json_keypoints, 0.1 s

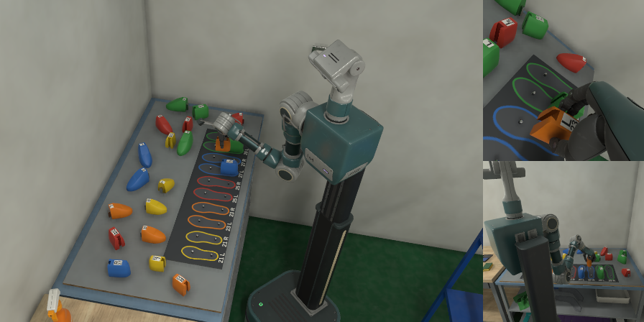R 95 -546 135, 0 -1 -100, -71 -70 1, 30, tips 15 24 124, 24 69 125, 6 69 125, -10 43 56, -22 41 51. Base. Camera 1042 749 1519, -46 -57 -68, -81 58 7
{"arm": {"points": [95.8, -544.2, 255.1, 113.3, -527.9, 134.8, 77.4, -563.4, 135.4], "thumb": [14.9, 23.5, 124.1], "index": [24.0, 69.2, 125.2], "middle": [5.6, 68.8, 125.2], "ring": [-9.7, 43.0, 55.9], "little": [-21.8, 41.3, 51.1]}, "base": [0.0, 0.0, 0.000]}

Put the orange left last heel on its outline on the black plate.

{"arm": {"points": [96.1, -543.9, 255.6, 108.2, -533.0, 135.4, 83.0, -557.9, 135.9], "thumb": [18.2, 57.9, 111.0], "index": [21.7, 50.2, 119.2], "middle": [5.2, 51.8, 118.2], "ring": [-9.8, 43.3, 55.7], "little": [-21.0, 40.4, 51.9]}, "base": [38.1, 48.8, 0.000]}
